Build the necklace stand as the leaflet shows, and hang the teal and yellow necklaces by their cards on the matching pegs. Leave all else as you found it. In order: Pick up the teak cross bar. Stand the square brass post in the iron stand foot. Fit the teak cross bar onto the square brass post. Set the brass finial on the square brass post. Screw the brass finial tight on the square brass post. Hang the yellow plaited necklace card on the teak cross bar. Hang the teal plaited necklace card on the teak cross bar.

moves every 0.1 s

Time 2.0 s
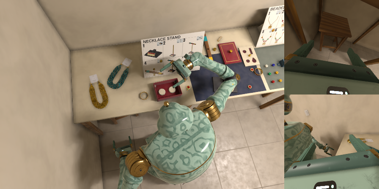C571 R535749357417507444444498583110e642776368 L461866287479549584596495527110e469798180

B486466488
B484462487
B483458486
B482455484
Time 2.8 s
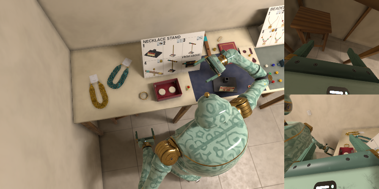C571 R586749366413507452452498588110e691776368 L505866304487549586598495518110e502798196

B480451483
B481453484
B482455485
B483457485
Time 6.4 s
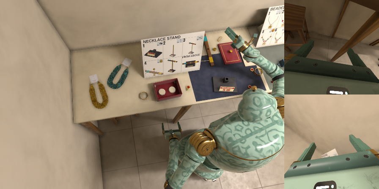C571 R629747441433481572548563561110e728787375 L553866317495549587600495508110e542798210

R495555524478516486500e481502511
R496557517478515482500e481501511
R497555508480512480500e480500510
R499551501482510478500e480499510
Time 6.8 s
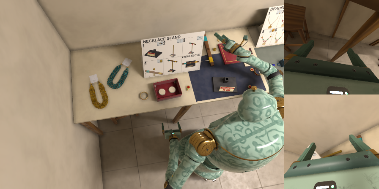C571 R628771446449521584574560530110e720788380 L553866317495549587600495508110e541798210

R501548496484508477500
R503542492486506477500
R504536490488504477500
R505530489490502478500
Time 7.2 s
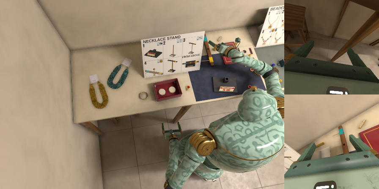C571 R629789443469551580593535514110e713787383 L553866317495549587600495508110e541798210

R505524489492501479500
R506518489494500481500
R506514490495499484500
R505510492496499486500
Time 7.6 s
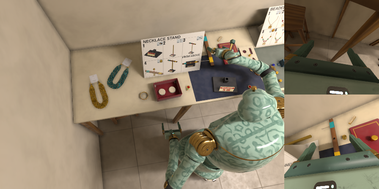C571 R632796439484564575599511512110e708786386 L553866317495549587600495508110e541798210

R503507494497500489500
R502504496498500492500
R502502497499499495500
hold
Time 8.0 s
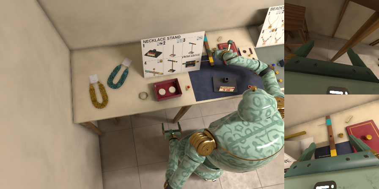C571 R633798437490567574599500513110e705785387 L553866317495549587600495508110e541798210

R501500499500500499500
R500500500
hold
R500499500500500500482
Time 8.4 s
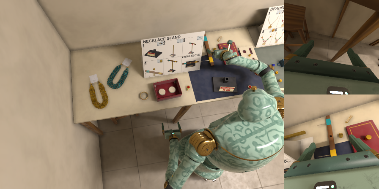C571 R633798437491567574599500513106e705785387 L553866317495549587600495508110e541798210

R499504504
R497512510500500501478
R495519516500501501500
R494521518500501500480
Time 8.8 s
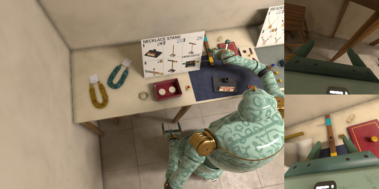C571 R631804442491567574599500512056e704787386 L553866317495549587600495508110e541798210

R494522518
R494522518501500500493
R495520516
R497518512
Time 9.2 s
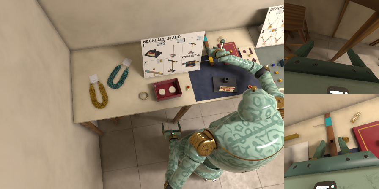C571 R629813450491567574599500512042e701789386 L553866317495549587600495508110e541798210

R498516508500500501500
R499513505
R500512504
R500511504
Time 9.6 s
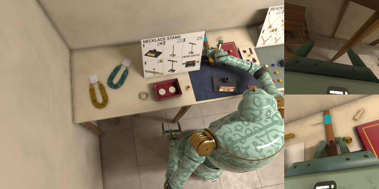C571 R628819452491567574599500512042e700791385 L553866317495549587600495508110e541798210

R500508503
hold
hold
R500499499500500500460
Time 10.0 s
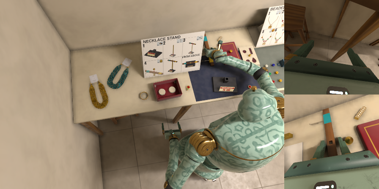C571 R628821453491567574599500512042e700792385 L553866317495549587600495508110e541798210

R500499500500500500460
R500499500500500500468
hold
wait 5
R501499499
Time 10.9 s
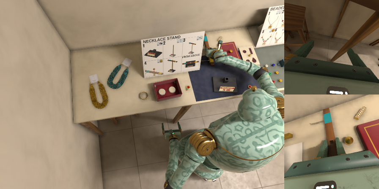C571 R628821453491567574599500512026e700792385 L553866317495549587600495508110e541798210

hold
hold
R500497499
R502487498
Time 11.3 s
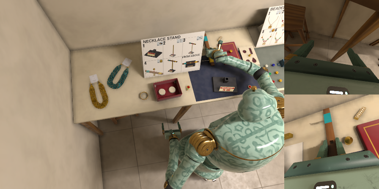C571 R628820453491567574599500512026e700791385 L553866317495549587600495508110e541798210

R505475497
R509466494
R513461490500498500500
R523464482500496500500
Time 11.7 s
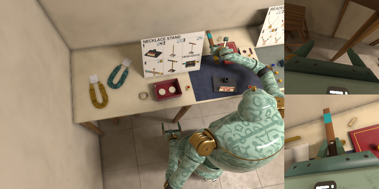C571 R633805449489567574599501514026e704787386 L553866317495549587600495508110e541798210

R532468475500495500500
R537472471500494500500
R538473470500493499500
R537475470500493499500
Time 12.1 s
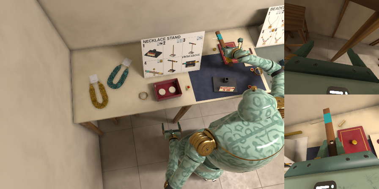C571 R648793437482566573597500523026e722780382 L553866317495549587600495508110e542798210

R535477472500493500500
R529481477500495500500
R521486483499496499500
R510493492
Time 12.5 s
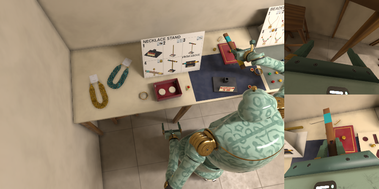C571 R659786428478567571595500530026e738772374 L553866317495549587600495508110e542798210

R503498498
hold
hold
hold
R500499499
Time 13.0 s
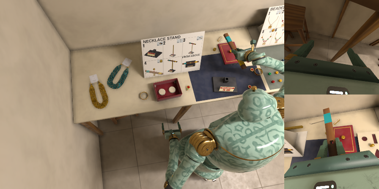C571 R660786428478567571595500530026e739771373 L553866317495549587600495508110e541798210

L500498500500503500500
L501496500500507501500e494495500
L502494499500511502500e491492500
L503491498499516503500e487488501
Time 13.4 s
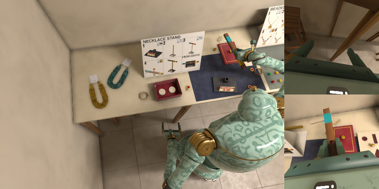C571 R659786428478567571595500530026e739771373 L553865316503549587600496499110e539796210

L505487498499521503500
L508483496500526503500
L511480493501530503500
L514476490502532503500e478479508
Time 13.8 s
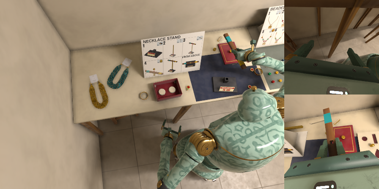C571 R659786428478567571595500530026e739771373 L557856314536551578590502457110e531788212

L517472486502535503500e474476511
L518470483503537502500e474477515
L518469478504538501500e476478517
L517468475504539500500e478480517
